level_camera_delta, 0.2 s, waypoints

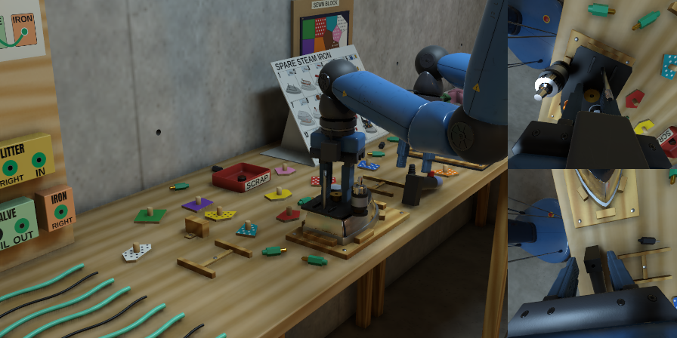R 343 441 1286, -17 96 -20, -76 0 65, 48. L 152 442 1125, 0 100 -1, -88 1 47, 31. Base. Camera 536, -1 33 95, 100 2 0

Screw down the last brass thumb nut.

R500500500 L500500500501449501486 B500500500
